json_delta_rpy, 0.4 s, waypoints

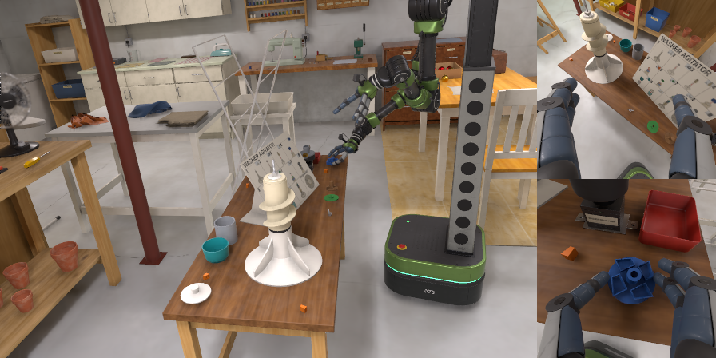R 520 62 27, 73 25 -64, 41 -91 12, 63, tips 0 -32 144, 12 51 147, -12 45 150. L 319 552 421, 53 57 -63, 71 -70 -4, 126, tips 0 75 145, 12 -74 147, -12 -74 147. Base. Camera -52 2019 852, 40 -82 -41, -91 -40 -10

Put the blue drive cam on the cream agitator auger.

{"right": {"position": {"x": -18.3, "y": 35.4, "z": 164.6}, "rotation": {"roll": -1.3, "pitch": -0.7, "yaw": 11.0}, "grip": 0.38, "thumb": {"thumb_x": 0.0, "thumb_y": 18.8, "thumb_z": -5.0}, "index": {"index_x": 0.0, "index_y": 0.4, "index_z": 0.0}, "middle": {"middle_x": 0.0, "middle_y": -28.3, "middle_z": -3.6}}, "left": {"position": {"x": -0.4, "y": -0.1, "z": 0.3}}, "base": {"forward": 0.1, "left": 0.2, "turn_left": 0.0}}
